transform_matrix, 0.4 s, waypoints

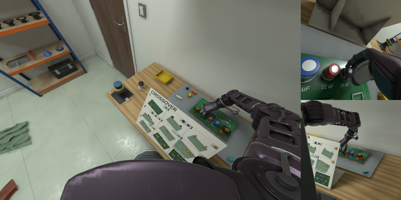R 410 -376 55, 0 0 -100, -15 99 0, 11, tips 12 27 104, 21 51 105, 5 50 105, -9 36 47, -18 35 43. Base. Camera 119 -2 695, 54 0 -84, 0 -100 0
matrix: -0.988 -0.154 0.005 0.410 -0.154 0.988 0.002 -0.376 -0.005 0.001 -1.000 0.055; gripper: 0.011; thumb: 0.012 0.027 0.104; index: 0.021 0.051 0.105; middle: 0.005 0.050 0.105; ring: -0.009 0.036 0.047; little: -0.018 0.035 0.043
base: 0.000 0.000 0.000

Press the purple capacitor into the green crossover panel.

matrix: -0.989 -0.151 0.002 0.408 -0.151 0.989 0.001 -0.376 -0.002 0.001 -1.000 0.041; gripper: 0.001; thumb: 0.016 0.056 0.090; index: 0.017 0.036 0.099; middle: 0.004 0.035 0.098; ring: -0.008 0.035 0.048; little: -0.018 0.035 0.042
